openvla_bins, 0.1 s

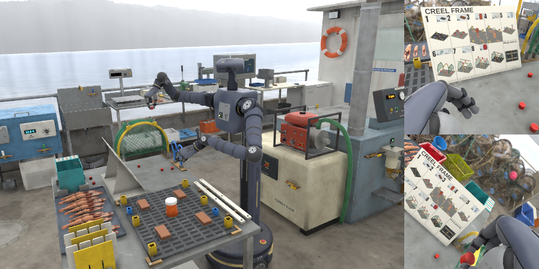R -346 -188 2032, 3 95 29, -81 20 -56, 5, tips 15 33 124, 15 61 125, 7 45 64, -10 41 58, -22 41 52. L -125 151 1863, -26 61 74, 90 -12 42, 32, tips 15 -23 125, 23 -70 126, 6 -71 126, -10 -40 66, -22 -39 60. Base. Camera 829, -3 -96 -29

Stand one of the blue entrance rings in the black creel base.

128 128 128 128 128 128 0 128 128 128 128 128 128 128 128 128 128 128 128 128 128 128 129 123 145 134 126 129 85 128 128 128 128 128 128 128 128 128 128 128 128 128 128 128 128 128 128
